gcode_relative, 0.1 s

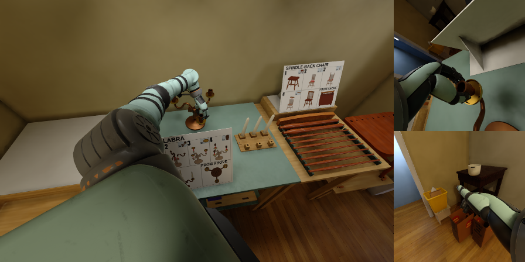R 278 -707 337, 74 6 -67, 8 -100 0, 0, tips 54 81 67, 19 68 88, 4 70 94. L 404 531 201, 1 3 -100, -14 99 3, 24, tips 13 -21 105, 20 -57 105, 6 -57 105. Base. Head 54 50. Camera 38 62 786, 37 52 -77, 81 -59 0

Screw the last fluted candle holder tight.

T2 G91 G1 X0.0 Y0.0 Z0.0 A0.0 B0.0 C0.0 S9.0
T2 M100 (thumb) 0.8 5.0 1.0
T2 M100 (index) 0.0 -4.0 1.0
T2 M100 (middle) 0.0 -2.3 1.6
